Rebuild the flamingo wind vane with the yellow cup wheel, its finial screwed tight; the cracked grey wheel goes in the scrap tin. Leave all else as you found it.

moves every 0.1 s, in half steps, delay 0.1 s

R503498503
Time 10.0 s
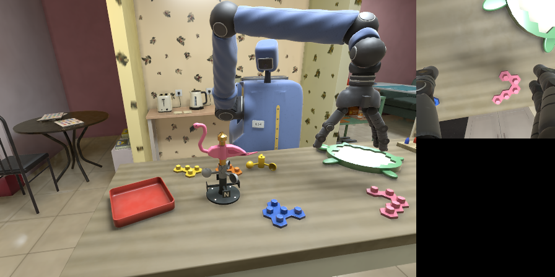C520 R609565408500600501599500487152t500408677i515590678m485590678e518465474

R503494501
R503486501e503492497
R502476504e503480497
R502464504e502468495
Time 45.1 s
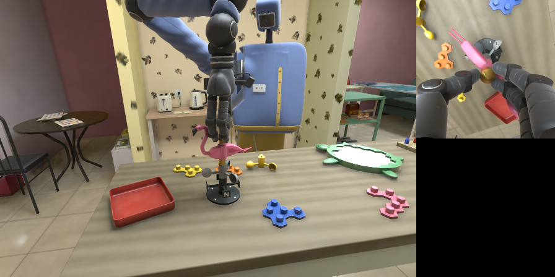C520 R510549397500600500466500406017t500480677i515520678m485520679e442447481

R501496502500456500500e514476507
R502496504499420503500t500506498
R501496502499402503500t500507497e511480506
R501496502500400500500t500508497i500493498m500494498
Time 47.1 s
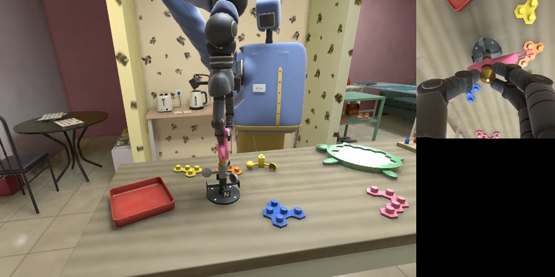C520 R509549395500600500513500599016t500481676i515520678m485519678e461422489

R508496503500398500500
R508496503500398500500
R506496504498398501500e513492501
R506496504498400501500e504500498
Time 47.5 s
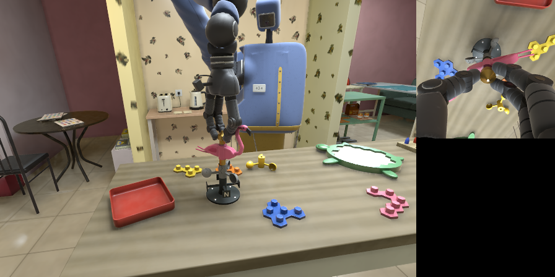C520 R510549395500600500442500582016t500481676i515520678m485519678e468416491

R506496504500400500500e497504497
R504496505500400500500e498506495
R504496505500400500500e496506495
R504496505500400500500e496506495
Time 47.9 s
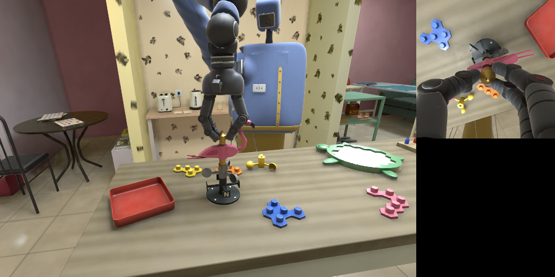C520 R510549396501600500403500523016t500480676i515519678m485519678e468415492

R502496505500400500500e496506495
R502496505498400501500e496506495
R502496504499400503500e496506495
R502494504501414502500e496506495
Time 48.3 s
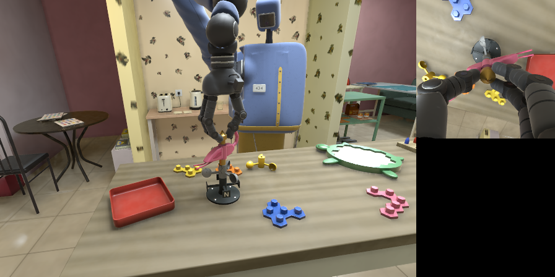C520 R510549396500600500412500452016t500480676i515519678m485519678e468415492

R503492503500452500500e490510493
R503488503500484500500e487512495
hold
hold
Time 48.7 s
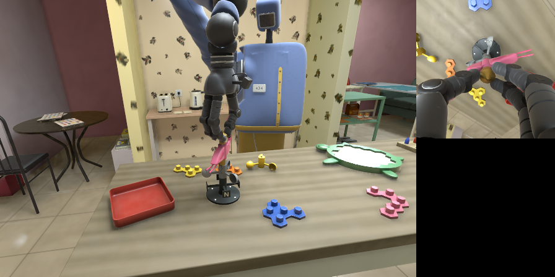C520 R510549396500600501431500428016t500480676i515519678m485519678e466416492

hold
Rt500505498i500495499m500496499e492508493
R503492503t500501500i500499500m500499500e485516491
R503494501t500499500i500501500m500501500e482520489
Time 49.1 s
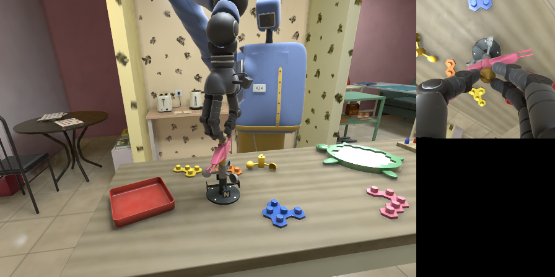C520 R510549396500600500431500428017t500480677i515520679m485520679e465417492

R503496501t500497500i500502499m500502499e482522489
R503498501t500496499i500503499m500503499e482522489
R503500503500508500500t500496500i500504500m500503500e482524489
R503500503500542500500i500503500m500503500
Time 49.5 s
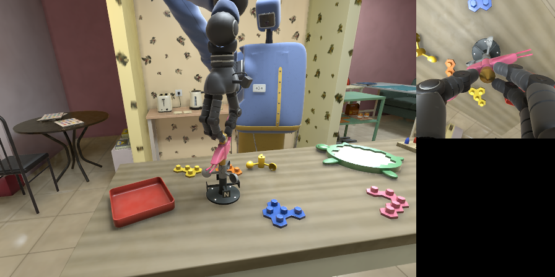C520 R510548396500600500430500428023t500476676i515522678m485522678e462420491

R503500501500580500500
R504498500500600500500
R504498500500604500500
R503498501500604500500e477532484
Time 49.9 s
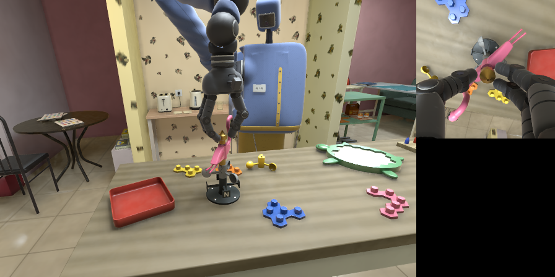C520 R510549396500600500403500477027t500474677i515525678m485524678e457426489

R503498501500606500500
R503498501500606500500
R502498499500604500500e481530487
R502498499500604500500
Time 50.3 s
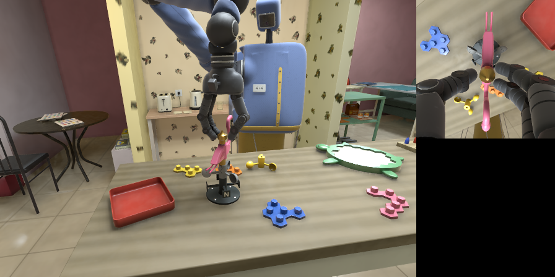C520 R510549396500600500414500551028t500474677i515525678m485525678e452432486

R503496501500602500500
R503496501500600500500e482528489
R501498502500600500500
R501498502498600501500e487524491
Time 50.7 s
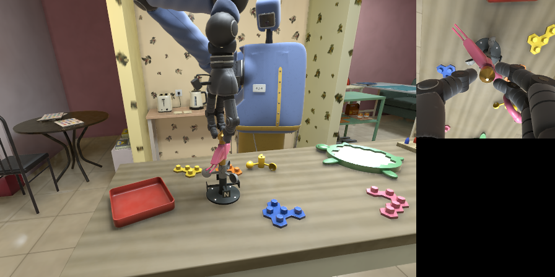C520 R510549395501600500471500596028t500474677i515525678m485525678e448437484

R501498502498600501500
R501496502500600500500
R502496504499600498500e487524491
R502500504500600500500
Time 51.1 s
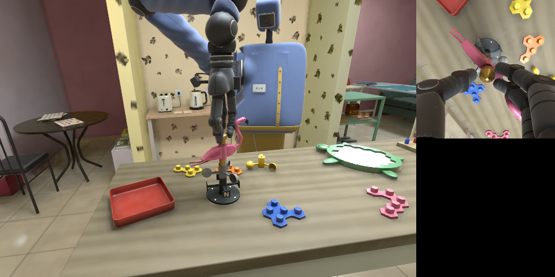C520 R509549395500600500542500591028t500474677i515525678m485525678e445442483

R502498504500600500500
R502498504500600500500e490524492
R502498504500598500500
R502496505500600500500
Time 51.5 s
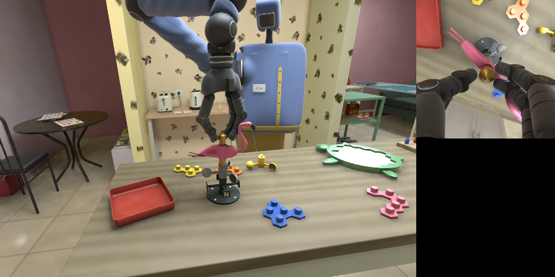C520 R509549395500600500592500540028t500474677i515525678m485525678e443446481

R502496505500600500500e490522492
R502498505499598498500e498500501
R504498505499594498500e506488504
R504496505500594500500
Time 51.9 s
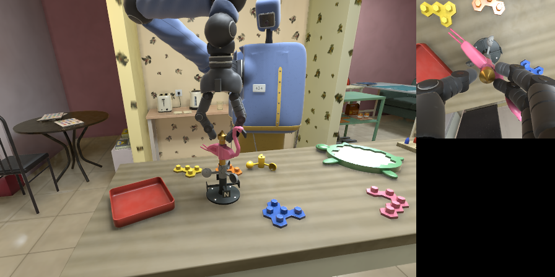C520 R509549396500600500595500470028t500474677i515525678m485525678e441449481

R504496505500592500500e495514494
R503498503500592500500
R503498503500592500500e498506496
R503498503500592500500
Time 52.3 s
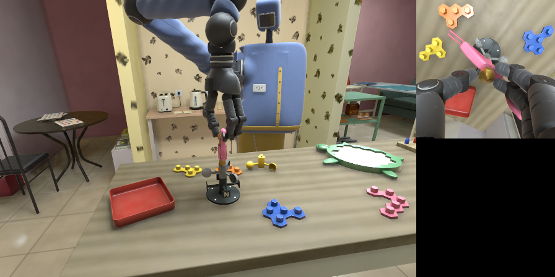C520 R509549396500600500556500417028t500474677i515525678m485525678e441449480

R506494504500592500500e503494501
R506498504500592500500e506486504
R506496504498592501500
R505498502498576501500t500506500i500495500m500495500e497508499
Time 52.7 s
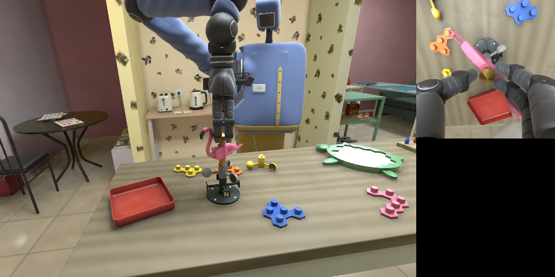C520 R510549396500600501492501400028t500474677i515525678m485525678e442447481

R503498501499540498500e501498502
R503496501499512498500t500506500i500495500m500495500
Rt500501500i500495500m500495500
Ri500495500m500499500
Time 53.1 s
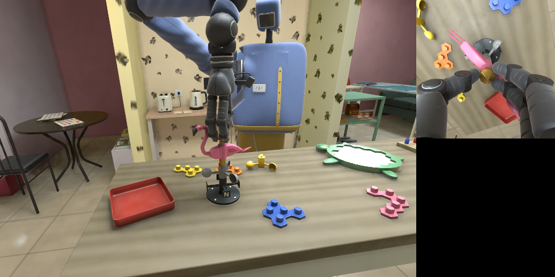C520 R510549396500600500466500406019t500479677i515520678m485521678e442447481

Rt500504498i500498499m500498499
Rt500508497i500496498m500495498
R502498504501482502500t500512496i500494497m500492497e511484504
R502496504501444502500i500493497e517472508
R502496504500412500500
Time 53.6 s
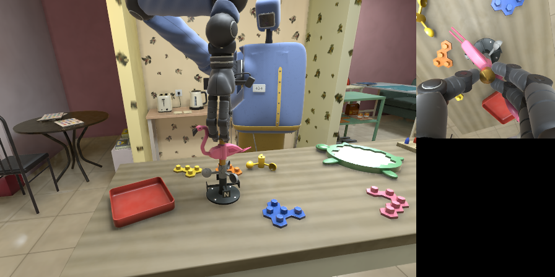C520 R510549396500600500475500403017t500480677i515519678m485519678e443445482

R501496502500400500500i500492497e510482507
R500496500500400500500
R501496502501400502500e515478504
R502496499500400500500
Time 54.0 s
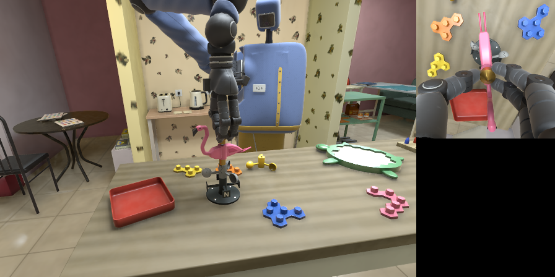C520 R509549396500600500545500411016t500480677i515519678m485520678e446440484

R502496499500400500500e516480506
R503496501498400501500
R503496501498400501500e518478505
R504496500501400502500
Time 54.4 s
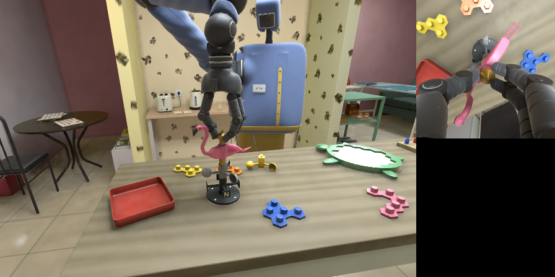C520 R509549396500600500593500463016t500480677i515519678m485519678e449435486

R504496500501400502500e521478504
R504496500500398500500
R504496500500396500500e520478506
R504496500500394500500
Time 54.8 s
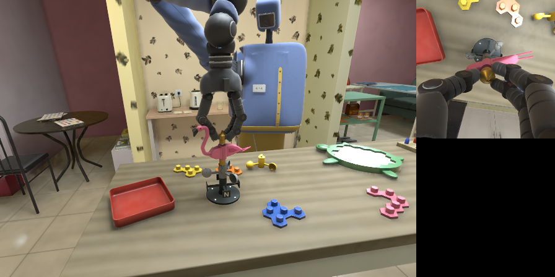C520 R509549396500600500594500535016t500480677i515519678m485519678e453430487

R507496501498394501500e524476505
R507496501498396501500
R507496501500396500500e528474505
R508496503501394502500
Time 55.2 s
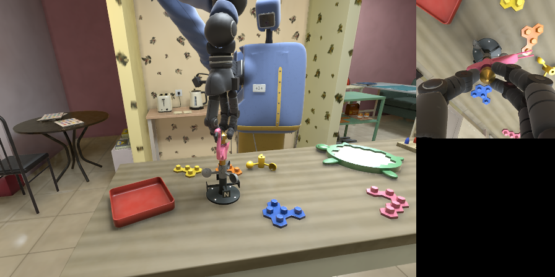C520 R509549395500600500544500590016t500480677i515519678m485519678e458424489

R508496503501394502500
R506496504500396500500e529478506
R506496504500398500500
R507496506498400501500e521486502
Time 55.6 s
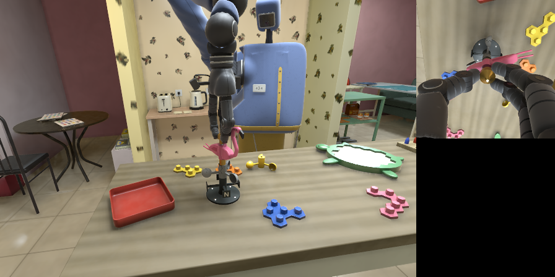C520 R510549395500600500470500595016t500480677i515519678m485519678e465418491

R507496506500400500500e505498498
R504496505500400500500e498504496
R504496505500400500500e498506495
R505496506500400500500e498504495
